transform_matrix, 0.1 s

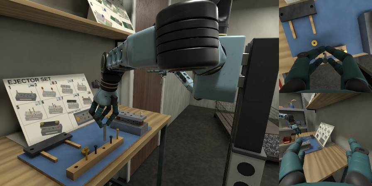R 472 -319 1158, 46 89 -7, 89 -46 3, 112, tips 19 -66 131, 19 66 131, -19 66 131, -19 -66 131. L 385 343 998, 27 -7 -96, -24 -97 0, 0, tips 19 7 130, 19 -6 130, -19 -15 131, -19 14 131. Base. Camera 5 774 1226, 46 -87 -20, -88 -47 4
right matrix: 0.010 0.889 0.458 0.472 0.074 -0.458 0.886 -0.319 0.997 0.025 -0.070 1.158; gripper: 0.112; thumb: 0.019 -0.066 0.131; index: 0.019 0.066 0.131; middle: -0.019 0.066 0.131; ring: -0.019 -0.066 0.131
left matrix: 0.931 -0.244 0.271 0.385 -0.235 -0.970 -0.065 0.343 0.278 -0.003 -0.961 0.998; gripper: 0.000; thumb: 0.019 0.007 0.130; index: 0.019 -0.006 0.130; middle: -0.019 -0.015 0.131; ring: -0.019 0.014 0.131
base: 0.000 0.000 0.000

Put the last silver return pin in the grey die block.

right matrix: 0.010 0.889 0.459 0.473 0.074 -0.458 0.886 -0.319 0.997 0.025 -0.070 1.157
left matrix: 0.898 -0.361 0.251 0.400 -0.348 -0.932 -0.099 0.295 0.270 0.001 -0.963 1.024; thumb: 0.019 0.005 0.129; index: 0.019 -0.003 0.129; middle: -0.019 -0.010 0.129; ring: -0.019 0.009 0.129
